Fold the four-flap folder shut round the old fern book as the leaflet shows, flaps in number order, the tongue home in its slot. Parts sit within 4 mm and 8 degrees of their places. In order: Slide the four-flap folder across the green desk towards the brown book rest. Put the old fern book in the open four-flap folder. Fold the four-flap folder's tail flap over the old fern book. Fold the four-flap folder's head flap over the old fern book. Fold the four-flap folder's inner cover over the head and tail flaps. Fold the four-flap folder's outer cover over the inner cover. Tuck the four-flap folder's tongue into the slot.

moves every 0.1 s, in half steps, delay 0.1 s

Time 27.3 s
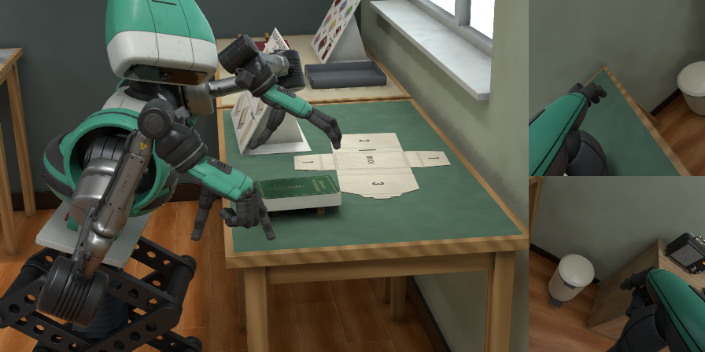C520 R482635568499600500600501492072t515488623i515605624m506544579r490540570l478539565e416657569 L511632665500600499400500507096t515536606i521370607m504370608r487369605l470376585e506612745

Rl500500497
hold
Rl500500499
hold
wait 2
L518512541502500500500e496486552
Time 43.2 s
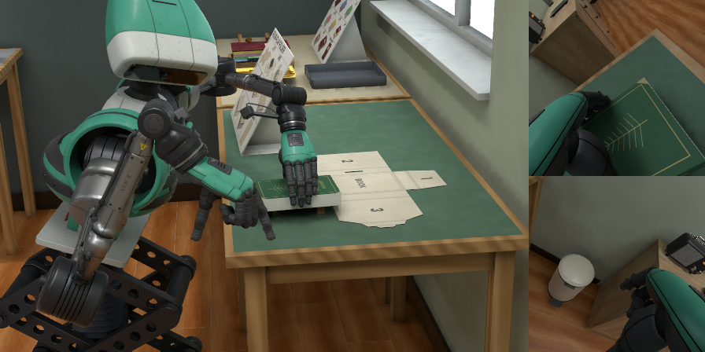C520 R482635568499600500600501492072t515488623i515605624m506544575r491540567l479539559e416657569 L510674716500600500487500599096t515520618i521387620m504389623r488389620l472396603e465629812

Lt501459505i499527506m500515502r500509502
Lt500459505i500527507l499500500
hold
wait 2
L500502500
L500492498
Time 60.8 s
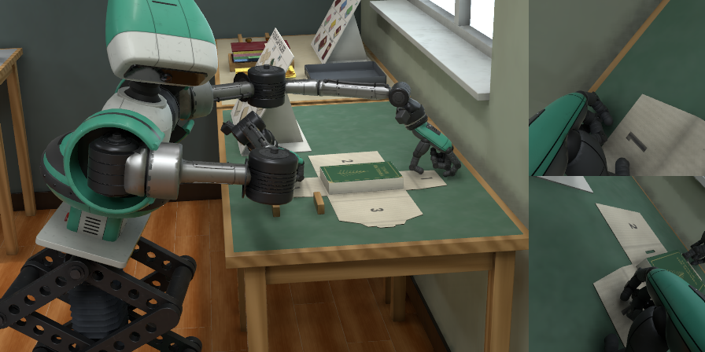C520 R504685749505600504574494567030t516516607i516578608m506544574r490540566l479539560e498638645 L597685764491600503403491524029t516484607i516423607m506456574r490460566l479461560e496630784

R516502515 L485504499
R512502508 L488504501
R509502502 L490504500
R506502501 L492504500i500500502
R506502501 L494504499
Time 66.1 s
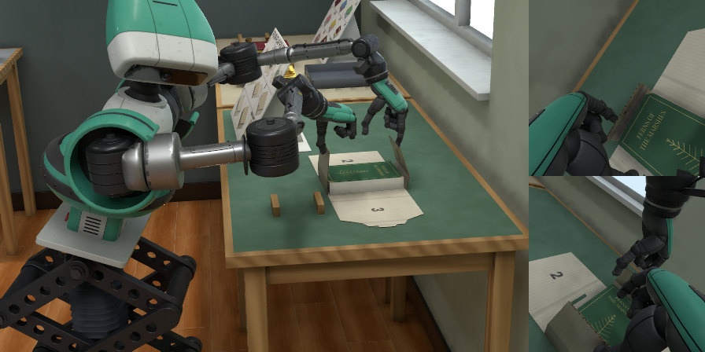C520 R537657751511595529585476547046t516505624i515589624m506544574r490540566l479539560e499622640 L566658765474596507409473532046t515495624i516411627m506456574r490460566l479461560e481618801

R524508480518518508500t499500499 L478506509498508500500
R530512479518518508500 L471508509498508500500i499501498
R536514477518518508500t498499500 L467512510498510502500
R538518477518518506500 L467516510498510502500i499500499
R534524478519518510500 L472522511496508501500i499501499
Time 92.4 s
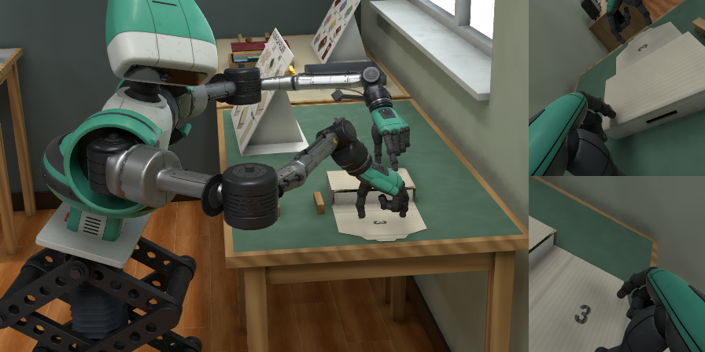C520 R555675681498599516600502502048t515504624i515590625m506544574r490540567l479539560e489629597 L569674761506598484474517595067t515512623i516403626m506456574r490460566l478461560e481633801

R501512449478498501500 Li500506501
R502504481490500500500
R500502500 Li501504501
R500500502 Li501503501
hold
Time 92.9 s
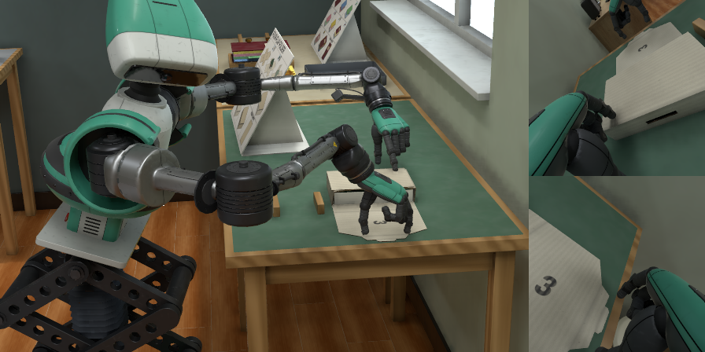C520 R556678669498600500600502503048t515504624i515590625m506544574r490540567l479539560e487627594 L569674761505598483474517595067t515512623i515403626m506456574r490460566l478461560e481633801

hold
Li501503500
hold
Li501502500
Li500502501
Li500503501
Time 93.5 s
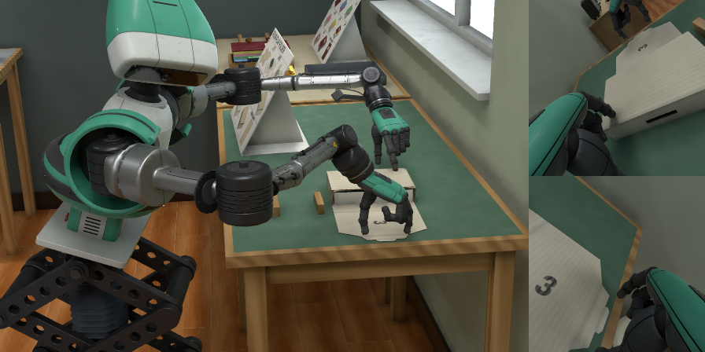C520 R556678669498600500600502502048t515504624i515590625m506544574r490540567l479539560e487627594 L569674761505598484474517595068t515512623i516402625m506456574r490460566l478461560e481633801

Li500504501
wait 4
R502512498t500502497i500496493
R501524496t501507491i501490485
R501530496t501511485i501490486
R502526498t501513495i501493500m500500499r500500498l500500499 Li501504501
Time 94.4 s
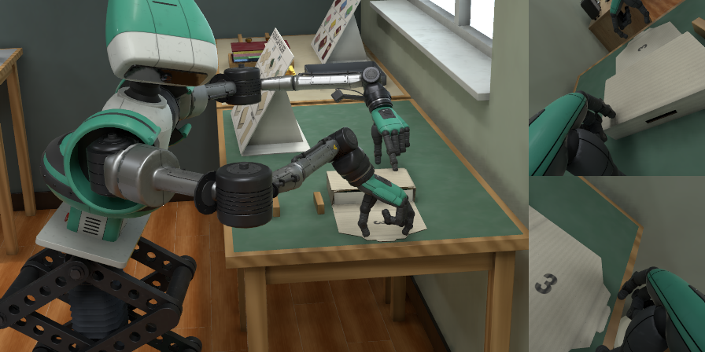C520 R556680668498600500600502502042t515507621i515583618m506544574r490540567l479539560e487628594 L569674761505599484474517595068t515512623i515402626m506456574r490460566l478461560e481633801

R500522500t499500497i500500498m500499500r501500500
R500518500t500500496i500500497m500499500
R500512502t500508495i501491495m500500499r500501499l501500499
R501510504t501520493i502482495m500500497r500500497l501500497
R500506508t502522493i503480493m500500497
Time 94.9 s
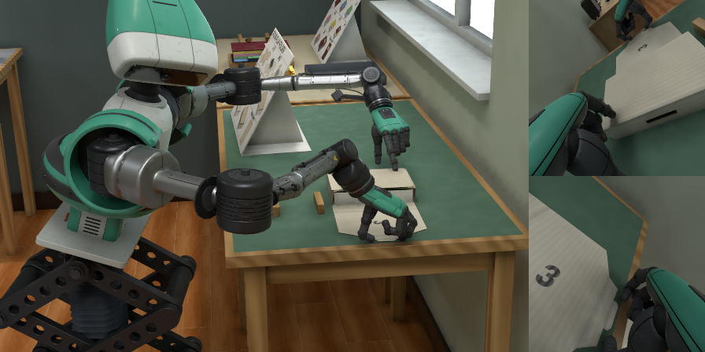C520 R556685668498600500600502502028t516517610i516577610m506543574r490540566l478539559e487630594 L569674761505598484474517595068t515512623i515402626m506456574r490460566l478461560e481633801

R500504508t500493498i499508498m500500501r500500501l500500501
R500506510t500491498i499510498l500500502
Rt501490498i499511498
Rt500494499l500500501
Rt501497500
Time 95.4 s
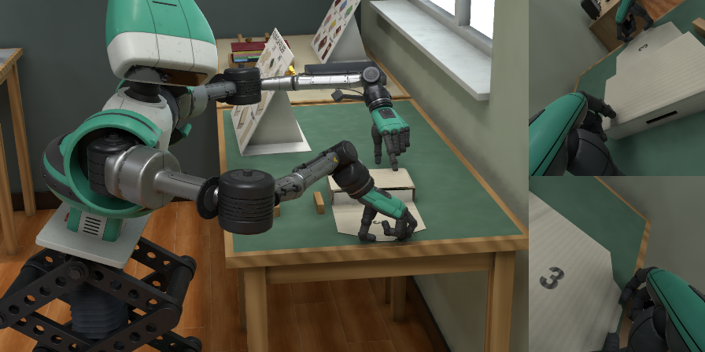C520 R556686670499600500600501502029t515516607i516578607m506543574r490540566l479539559e487631595 L569674761505598484474517595067t515512623i516403626m506456574r490460566l478461560e481633801

hold
Rt502498500
Ri500498501 Li500503501
Ri500497501
hold
Rt502499499i500497500
Ri500498500 Li501502500
Li501501500
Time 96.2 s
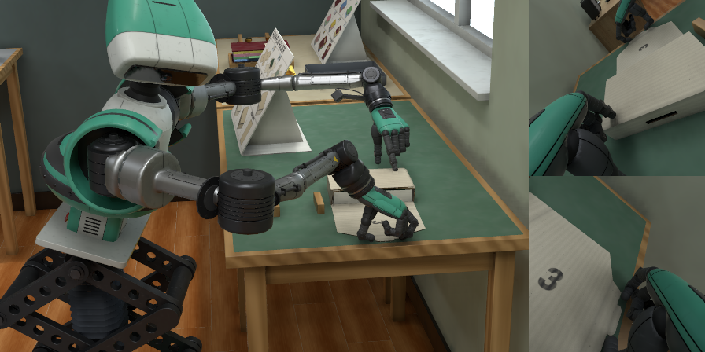C520 R556686670499600500600501503031t515515607i516579607m506543574r490540566l479539559e487631595 L569674761505598484474517595067t515512623i515403626m506456574r490460566l478461560e481633801

Rt501503499i500496501
R498504500t502509499i501491500 Li500501500
R496506501t501506500i500499500 Li500501500
Rt501511498i501491497m500500499r500500499l500500499
R498502500t503518495i503485494m500500497r500500497l501500497
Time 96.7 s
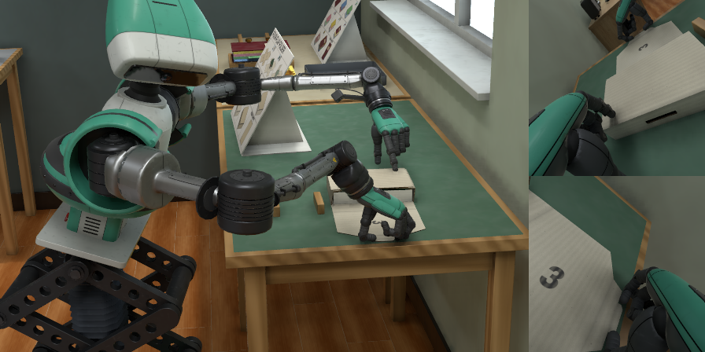C520 R555686670499600500600501503023t515521607i517573607m506543574r490540566l479539559e487631595 L569674761505599484474517595068t515512623i515402625m506456574r490460566l478461560e481633801

Rt503522492i504480491 Li501502501
Rm500500497r500500497 Li501503501
R502502502t503523491i503479491m500500497r500500497l501501498
Rm500500497l501500498
Rm500500497r500500497l500500498
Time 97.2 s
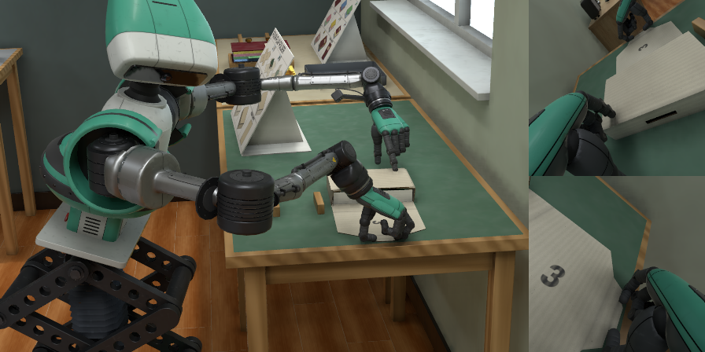C520 R555686670498600500600502503020t515523607i517572607m506543569r490540562l479540556e487631594 L569674761505599484474517595068t515512623i515402626m506456574r490460566l478461560e481633801

Ri504479490m500500497r500500497l500500498 Li501503501
R502498500498500500500
R502488502494500501500m500500497r500501498l500501498
R503472503488500501500
R501456506481500498500e516466525
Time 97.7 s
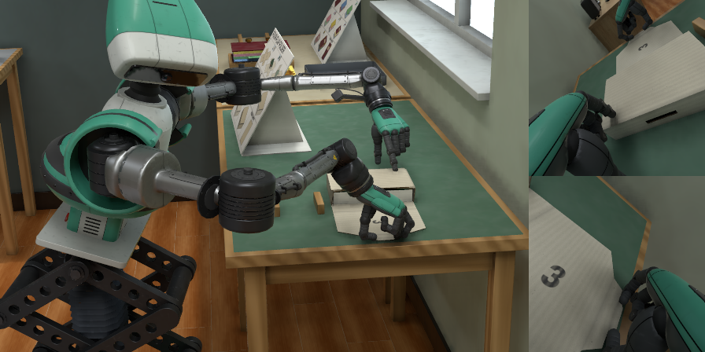C520 R555684670498600496600502503020t515523608i517572607m506544564r491541558l479540552e488630596 L569674761505599484474517595068t515512623i516402626m506456574r490460566l478461560e481633801

R501444512475500500500t503523489m500501498r499501498l500501499e521456536
R502438516471500500500
R501432522471500498500t503521491i504481491m500501499 Li500502500
R500432527471500498500t503523489i504479489r500502499l500501499
R501432533473500500500
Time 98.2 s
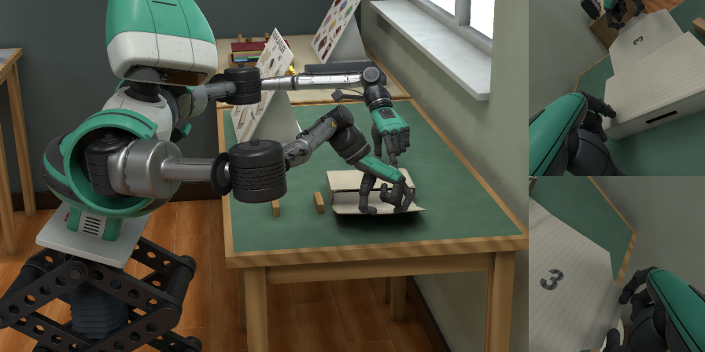C520 R555668673499596472600502502021t516523608i517572607m506545563r490542556l478541551e494619607 L569674761505599484474517595068t515512623i516402626m506456574r490460566l478461560e481633801

R500434537480500501500
R500432543487498499500e508456554
R501428551 Li500503501
R501430559t503520491i504480491 Li500504501
R500438562t503516493i503484493m500501499r500501499
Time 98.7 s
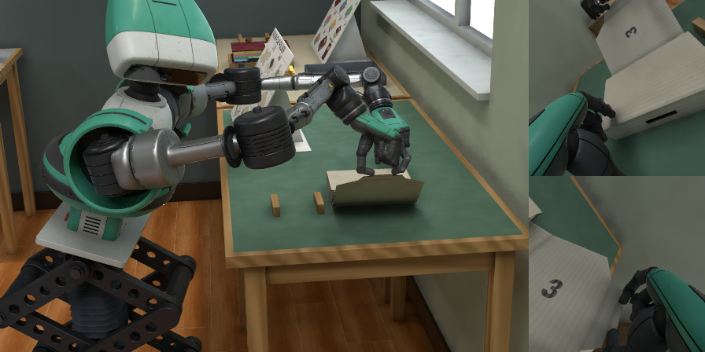C520 R555652682499593463600502503021t515523607i517572607m506545563r490543556l478542551e496611619 L569674761505599484474517595068t515512623i515402626m506456574r490460566l478461560e481633801

R500448562t502511495i502489496
R499458560496500501500
R500466553496500499500 Li500504501
R500474545496500499500t501510496i501490496
R501484531496500499500t501512495i502488495m500500501r500499500
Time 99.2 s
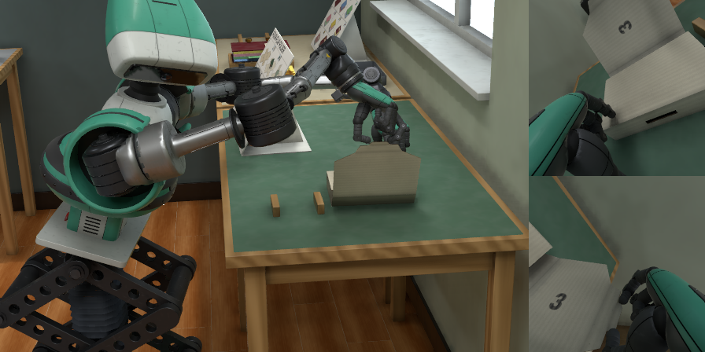C520 R555641697499592460600502502021t516522607i517571607m506546562r490544555l478542550e496606636 L569674761505599484474517595068t515512623i515402626m506456574r490460566l478461560e481633801

R501492514t501515494i502486494 Li501505501
Rt502517493i503484493
Rt502520492i503482491
Rt502522491i504480490r499500500
Rt502523490i504479489
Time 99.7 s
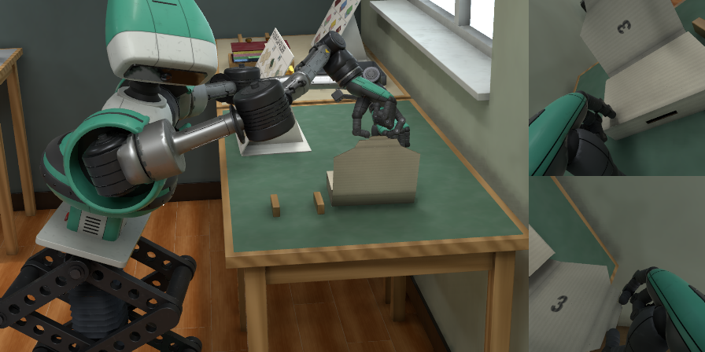C520 R555640700499591459600502503021t516522607i517571607m506546563r490543555l478542550e496605641 L569674761505598484474517595067t515512623i515403626m506456574r490460566l478461560e481633801

Rt502524490i504478489
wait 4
R501502494502500500500t502519493i503482492
R500506484506500501500t501507498i501493498 Li500505501
R501514467515500501500t500499500i500501500e505506450
R499522453521502501500t500498500e503516425
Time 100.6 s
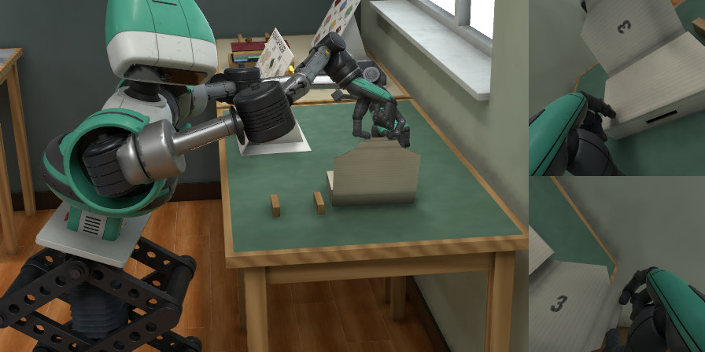C520 R555640698499592460600502503021t516523607i517571608m506546563r490543555l478542550e496605638 L569674761505598484474517595068t515512623i516403626m506456574r490460566l478461560e481633801

R499534443525502500500t500497500i500503500e499528406
R501540440527498500500t500496500i500504500m500499502r500499502l500499501e494534401
R499530453522486497500t499494500i499506500m500498506r501497503l501497503e487530409
R499516467514474491500t500496500m500498507r500499505l500499504e481524418 Li501505501
R497506478509468488500m500499507r500499504l501498504
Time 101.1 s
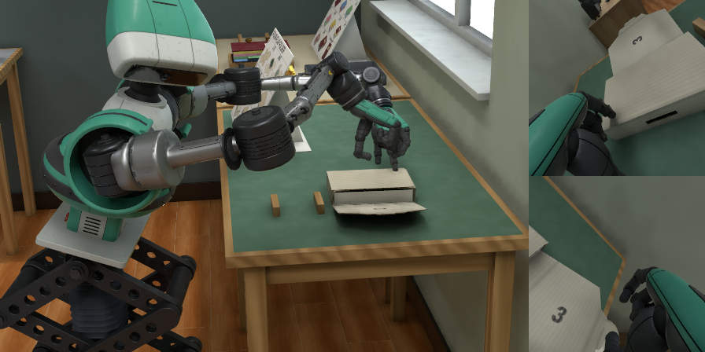C520 R555648686501598480600500506027t516518607i516576608m506544565r490541557l478541552e495611616 L569674761505598484474517595067t515512623i515403626m506456574r490460566l478461560e481633801

R497508478509468488500m500500506r500500507l501499505
R497508478511466487500l501499504
R497508476511466487500l500500503
R497508478509466488500m500500501r500500502
R499508478509468486500l500500501
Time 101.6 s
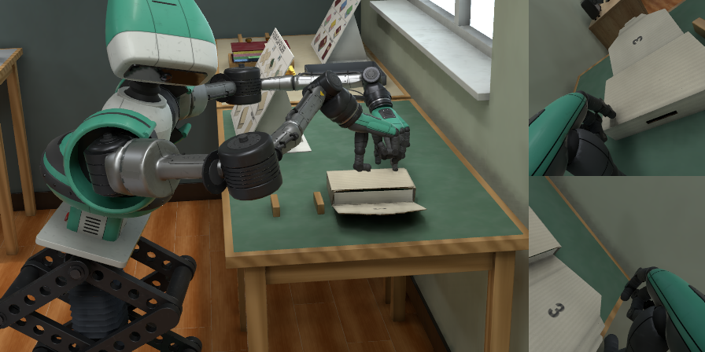C520 R555650681517598492593487534030t516516607i516578608m506544574r490540565l479539558e489618598 L569674761505598484474517595067t515512623i515403626m506456574r490460566l478461560e481633801

R499510478509468486500
R499514478511466487500 Li501506501
R500516482511466487500e461522454
R500516484511466487500
R500518484509468488500
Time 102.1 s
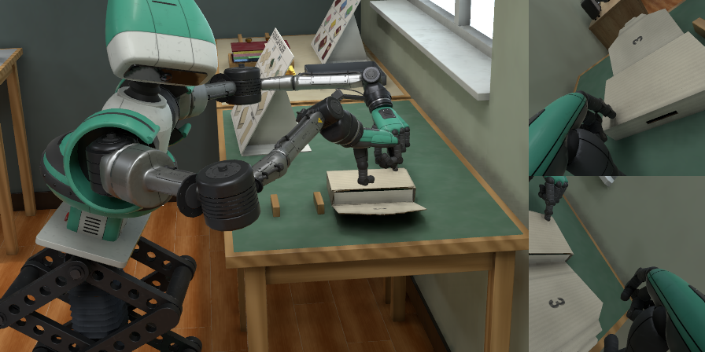C520 R555653676529596507576473558030t516516607i516578608m506543574r490540566l478539559e480625585 L569674761506598483474517595067t515512623i516403626m506456574r490460566l478461560e481633801

R501522485509468488500
R501526487511466485500
R504528489511466485500
R504532489509468488500
R504534491509468488500 Li500505501
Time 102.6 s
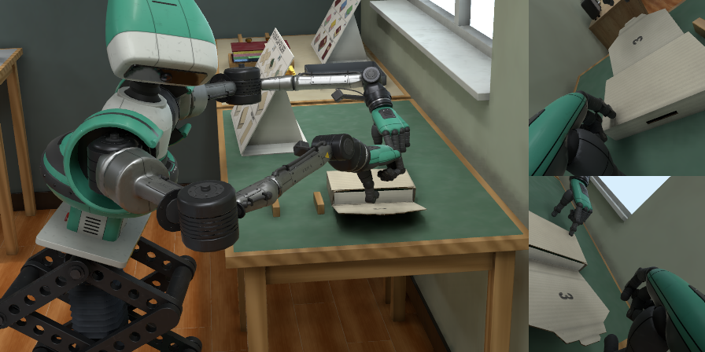C520 R555659673535590525552459575030t516516607i516578608m506543574r490540566l478539559e472631578 L569674761506598484474517595067t515512623i516403626m506456574r490460566l478461560e481633801

R505536493509468486500
R506536492509468486500
R505536495509466486500
R505536495509466486500
R503536495509466486500e508552525
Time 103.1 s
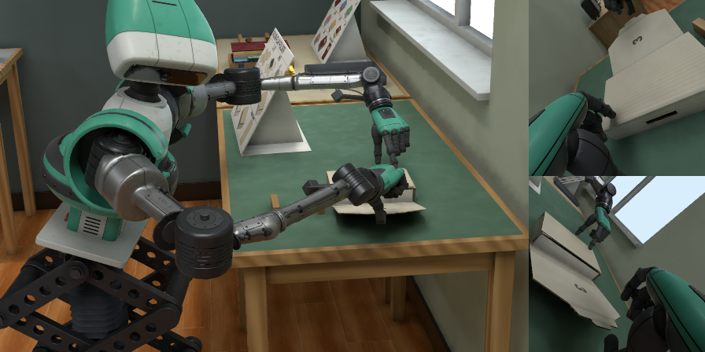C520 R556667672535583543524448582030t516516607i516578608m506543574r490540566l478539559e470643579 L569674761505598484474517595067t515512623i515403626m506456574r490460566l478461560e481633801

R505532495509468488500
R503520497506478492500
hold
Li501506501
hold
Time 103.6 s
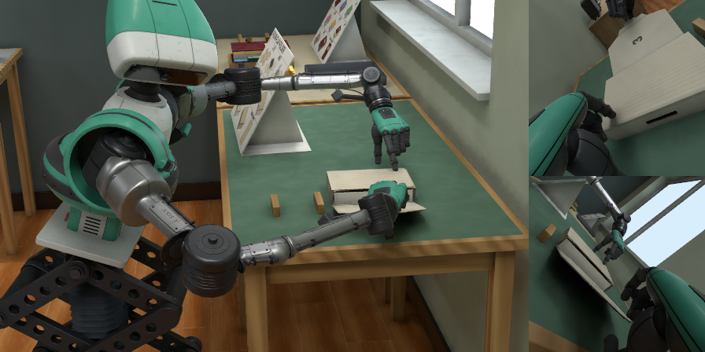C520 R557673672531577556501441581030t516516607i516578608m506543574r490540566l478539559e472653584 L569674761505598484474517595067t515512623i515403626m506456574r490460566l478461560e481633801

hold
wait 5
R501494512506500499500t501503499i501496500
R499490523512500497500t501504499i501495500
R498496527514500499500
R500500525515500501500t500504500i500495500
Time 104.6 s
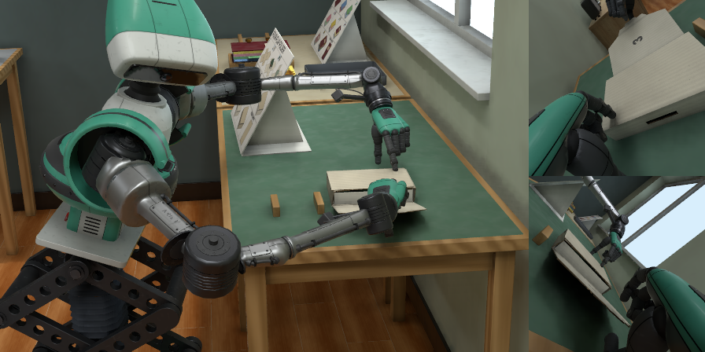C520 R557672674532575558501438579026t516518607i516575608m506543574r490540566l478539559e472654585 L569674761506598484474517595067t515512623i515403626m506456574r490460566l478461560e481633801

R502494518513500501500t500503500i500495500
R502482510512502499500t500503500i500495500
R502472508512502499500i501495500
R500468508514500499500i501495500
R500464508514498499500t501503500i501495500
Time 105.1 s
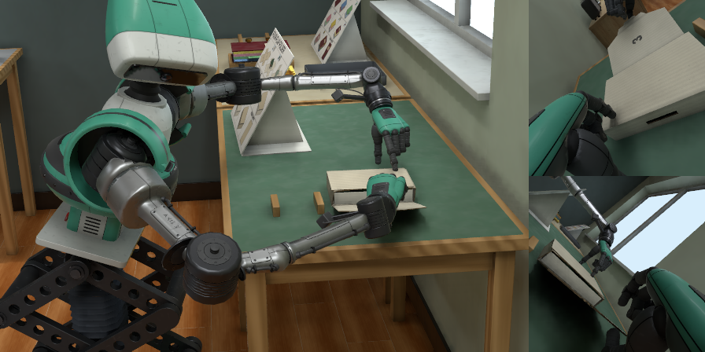C520 R557667678532567567501429570018t516523606i517567608m506543574r490540566l478539559e472658587 L569674761506598484474517595067t515512623i515403626m506456574r490460566l478461560e481633801

R500466508514500499500t501504500i501495500e502502502
R500470508513500501500t501504500i500495500e501504504
R500474508510500500500t500504500i500495500e501510506
R499482506508500500500t500504500i500495500e500514510
R499490504506500501500t500504500i501495500e498514509
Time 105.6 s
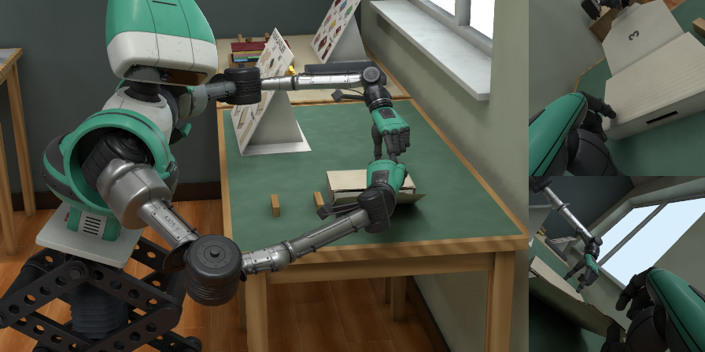C520 R557660680532559574501422563010t517527607i518561608m506543574r490540566l478539559e472659588 L569674761506598484474517595067t515512623i516403626m506456574r490460566l478461560e481633801

R498494500t500504500i501495500
R498500498t500504500i500495500
R498500498t500504500i500495500
R500500500498500498500t500504500
R500502500484500500500t500504499
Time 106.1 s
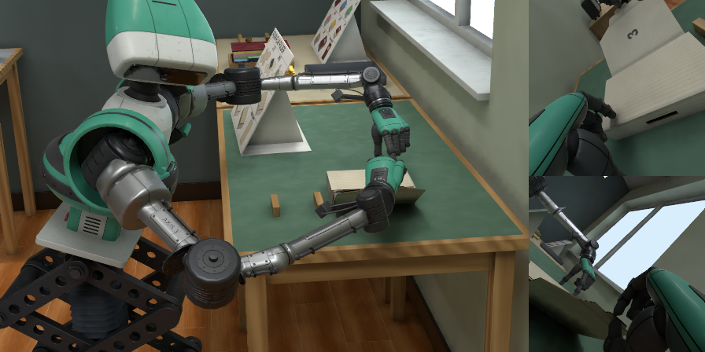C520 R556658681532557575501420560000t517533607i519554608m506543574r490540566l478539559e471661589 L569674761506598484474517595067t515512623i516403626m506456574r490460566l478461560e481633801

R500504500469500501500t500504499
R500506498461500501500t500504499
R500508498459500501500t501501499i501496498
R500508498459500501500t501505496i502492495m500500497r500500497l501501498
R500506500459500501500t502509494i503488492
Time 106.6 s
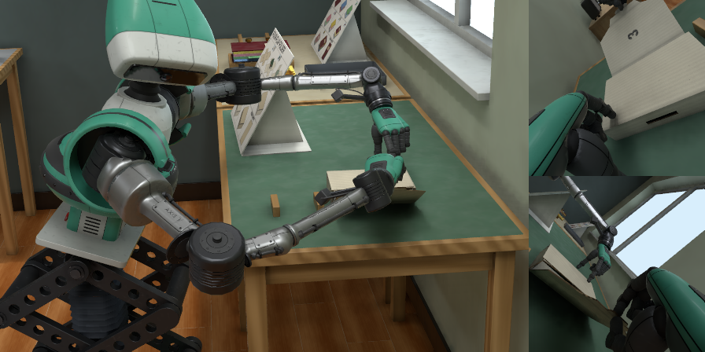C520 R556661679532576556501441581000t517537607i519552608m506543574r490540566l478539559e476649586 L569674761506598484474517595067t515512623i516404626m506456574r490460566l478461560e481633801

R500506498459500501500t501511493m500500497r500500497l501501497e523442503
R500506498459500501500t501512494i500489492m500500497r500500497
R500506498459500501500t502512494i502490493m500500497r500500497l500500498
R500508500459500501500m500500497r500500497l500500498
R500508500457500502500t502512493m500500497r500500497l500500498
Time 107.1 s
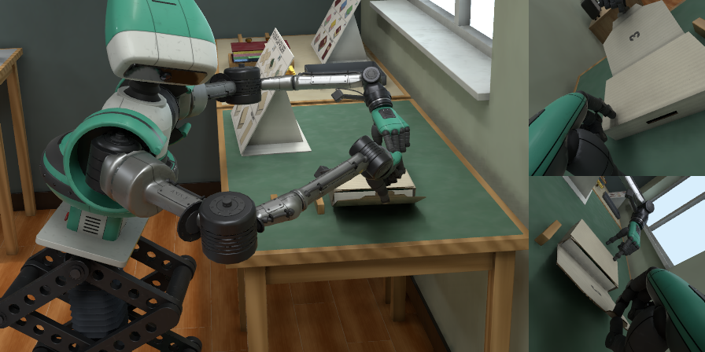C520 R556664678532590528501470595000t517537606i520550607m506543569r490540562l479540556e480638587 L569674761506598483474517595067t515512623i516403626m506456574r490460566l478461560e481633801

R500508500457500502500
R500508500459500501500m500500497r500501497l500501498
R500510500459500501500e526458533
R500510500459498501500e525458535
R500510500459498501500i502490494m500501498r499501499l500501498
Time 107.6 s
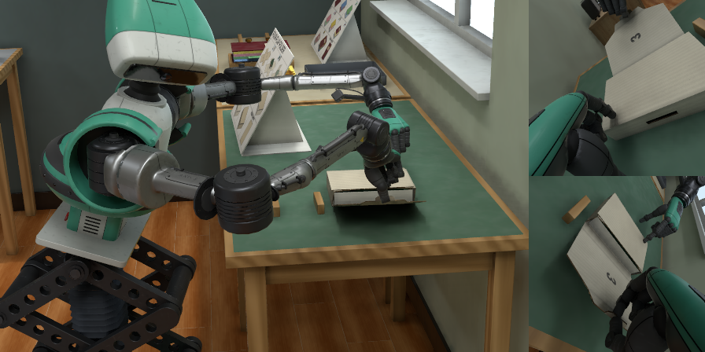C520 R556666676531595494502506600000t518537607i520550607m506544565r490541558l479541553e487628594 L569674761506598483474517595067t515512623i516404626m506456574r490460566l478461560e481633801

R500510500459500501500
R498510500459500501500t501511493i502492495r500501499
R500512500459500501500t501508495i501495497m500501499r500501499
R500512500459500501500i501494497
R500512500459500501500
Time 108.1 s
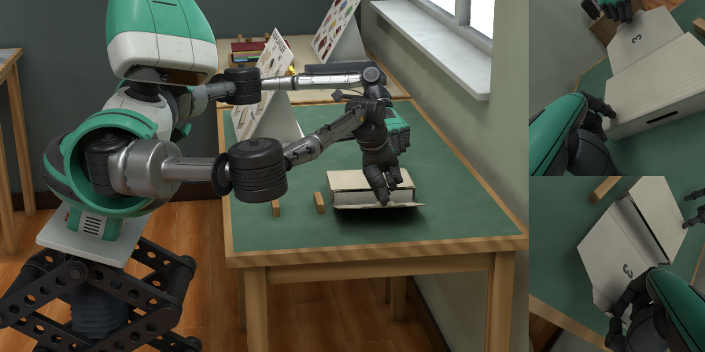C520 R556669675530587460501541591000t518537607i519550607m506545563r490542556l478542551e493620606 L569674761506598483474517595067t515512623i516404626m506456574r490460566l478461560e481633801

R500512500461500501500
R500508498475500500500t500509495e508484533
hold
Rt501510494i502492496
R500500498i502491495
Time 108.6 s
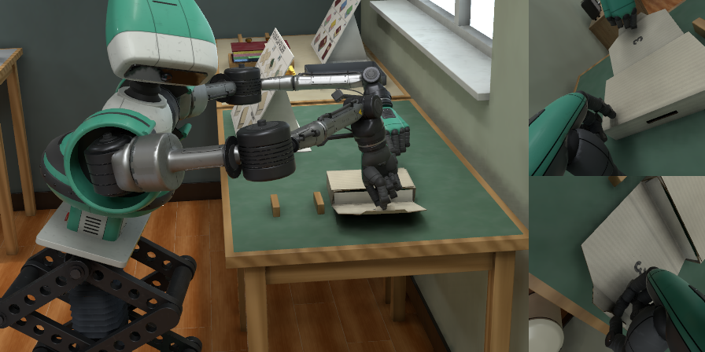C520 R556671674530574440502563578000t518538607i519551608m506545563r490543556l478542551e496616616 L569674761506598483474518595067t515512623i516403626m506456574r490460566l478461560e481633801

Rt501511493i502490494
Rt501512492i502489493
Rt501510494i502491495
R502492498504502501500t500504498i500496498
R503486497512506499500t500499500i499500500
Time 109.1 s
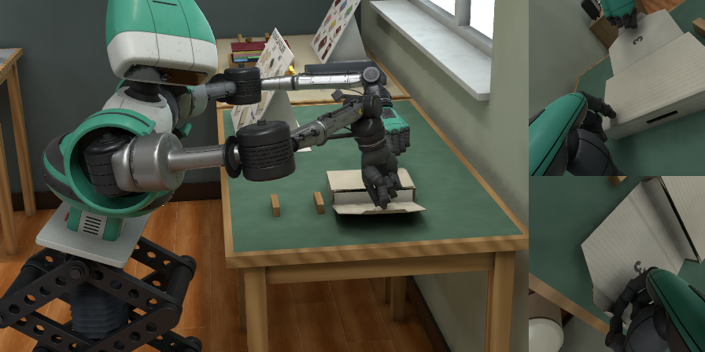C520 R556670674530574440502563578000t518538607i520551608m506545563r490543556l478542551e496616617 L569674761505598483474517595067t515512623i516403626m506456574r490460566l478461560e481633801

R505484493524506499500t500498500i500501500
R502490491536502498500t500498499i500502500
R502496491542500496500t500498499i500502500 Li500505501
R503500495542498496500t500495500i499506500m500500501r500500501l500500501
R503502497542498496500t500491501i498512500m500499505r500500503l500498504 Li500505501
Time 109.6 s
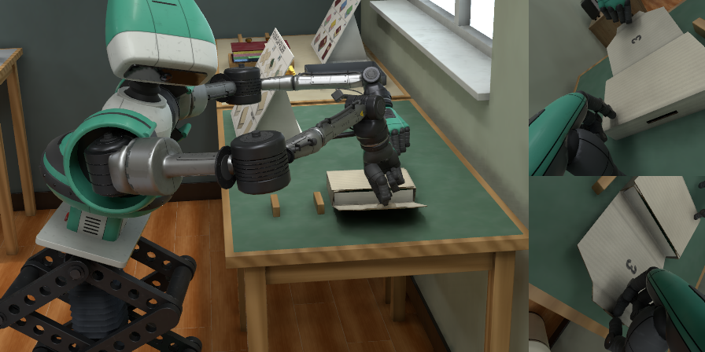C520 R557668673530585457505544590000t517535606i519553608m506545563r490543556l478542551e493619607 L569674761506598483474517595067t515512623i516404626m506456574r490460566l478461560e481633801

R503504497542500496500t499486500i498516499m500498507r500499503l501497504e473532447
R503506495542500494500t498485501i498518499m500498507r500498507l500499504
R503506495542500494500t497484508i498518505m500500506l500500502
R503506495540500497500t498485514i498518513m500500505r500500504l500500502
R505506497540500497500t501482515i499515516r500500502
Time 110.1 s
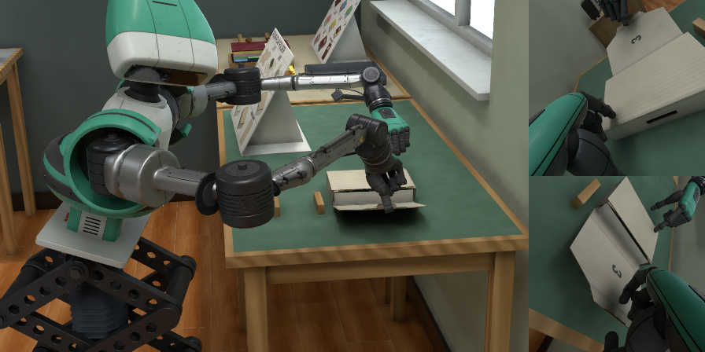C520 R558670674533594491505508600027t516517609i516575609m506543571r490540563l478540555e486628593 L569674761505598483474517595067t515512623i515404626m506456574r490460566l478461560e481633801

R506508499542500496500t503481510i500515512r500500502l501500502
R504508499542500496500t502485504i500513505
R504506499540500497500t499493500i500509501l500500502
R504504501540502497500e474544485
R505502503542502496500t498500500 Li501505501
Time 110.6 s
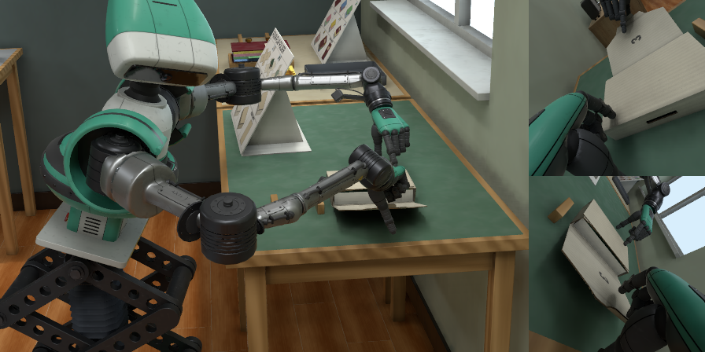C520 R559671675535590525504472596065t517492624i515600625m506543574r490541566l479540558e479641586 L569674761505598483474517595067t515512623i515404626m506456574r490460566l478461560e481633801

R503496505542502494500l501500501
R501494512540500495500
R501488520538500495500
R502470528528500498500
R504446536516502498500e513498511
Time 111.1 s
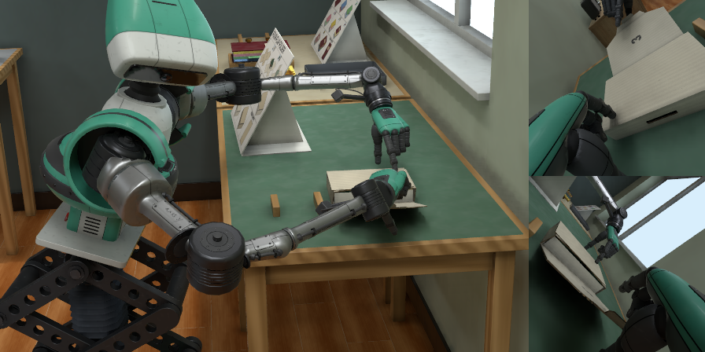C520 R559669679538574555504439579065t515492624i515601625m506543574r490541566l479539559e473654586 L569674761506598484474517595067t515512623i515404626m506456574r490460566l478461560e481633801

R502428545508500498500e525472511
R503426549e529464512
R503436549e530464514
R502446545500502500500
R501452541
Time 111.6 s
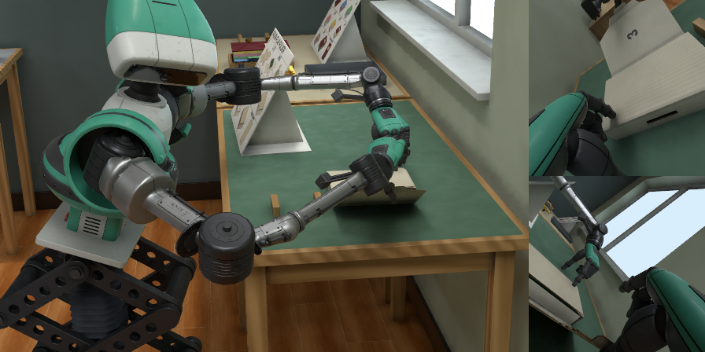C520 R560651691539570560503434575065t515492624i515601625m506543574r490541566l479539559e480647590 L569674761506598483474517595067t515512623i515404626m506456574r490460566l478461560e481633801

R502452543
R502458547502500498500
R505462548
R503466551
R502464555
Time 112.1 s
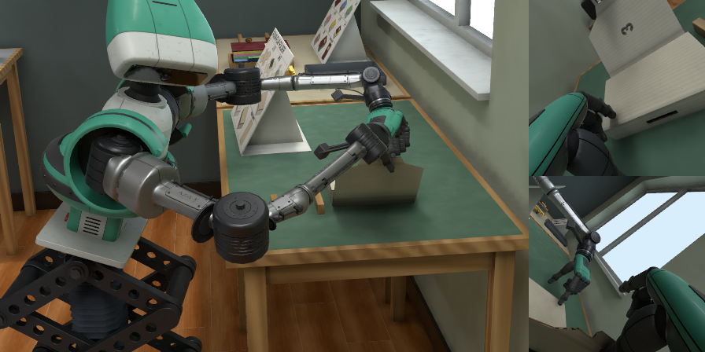C520 R560641701540569560503433574065t515492624i515601625m506543574r490541566l479539559e485642594 L569674761506598484474517595067t515512623i516404626m506456574r490460566l478461560e481633801

R504464571e532460542
R506468589e535454556
R508480599t500501500
R510496596
R511516582502502500500
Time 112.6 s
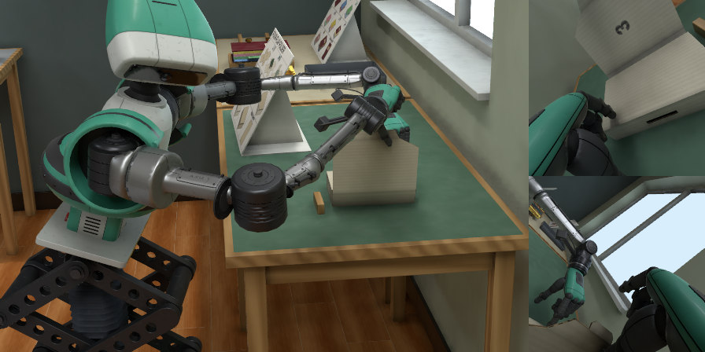C520 R561633720540569560503433574066t515492624i515601625m506543574r490541566l479539559e494633607 L569674761506598484474517595067t515512623i516404626m506456574r490460566l478461560e481633801

R513530565504502499500
R515548548506502499500
R515554538506500499500
R514558525504500499500e499546531
R513558513504500499500e495546522
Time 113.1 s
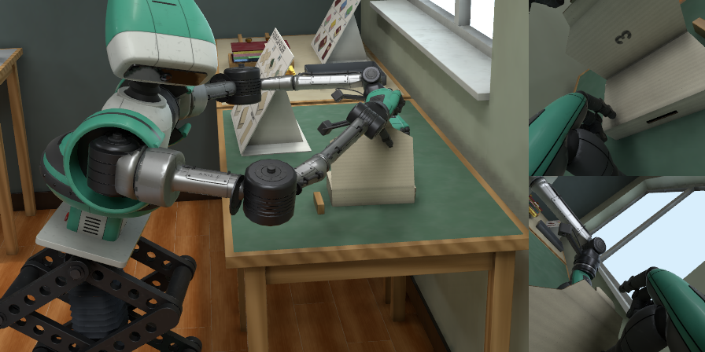C520 R565643737540567562503431572065t515493624i515601625m506543574r490541566l479539559e497641623 L569674761506598484474517595067t515512623i516404626m506456574r490460566l478461560e481633801

R512558499t501500500
R509554488
R506550474
R506548464498500500500
R504550456496500501500
